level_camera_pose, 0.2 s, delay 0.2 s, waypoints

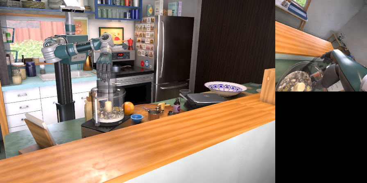R -152 245 1105, 0 99 -12, 1 -12 -99, 78, tips 14 1 125, 21 98 126, 4 88 126, -12 89 121, -27 91 109. Base. Camera 612, 0 27 96, 100 -1 0
R462561526500599488501488401078t500500500i500500500m500500500r500500500l500500500 B500500500

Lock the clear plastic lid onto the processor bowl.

R462562526500599489501489401063t502529499i500494502m501488499r500501500l500501499
